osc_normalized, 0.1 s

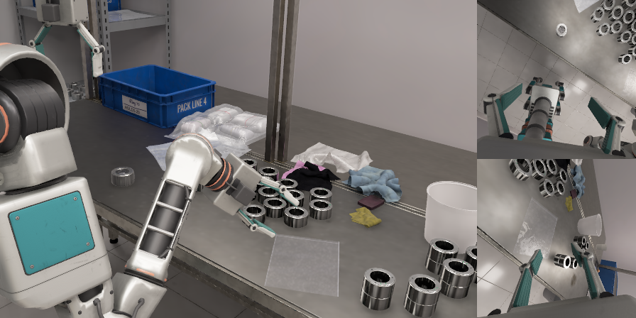R 415 -603 172, 54 -54 -64, 46 -45 77, 70. L 492 -55 402, 1 0 -100, 0 -100 0, 144. Camera -500 -798 712, 87 28 -41, 31 -95 3

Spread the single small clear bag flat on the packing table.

done
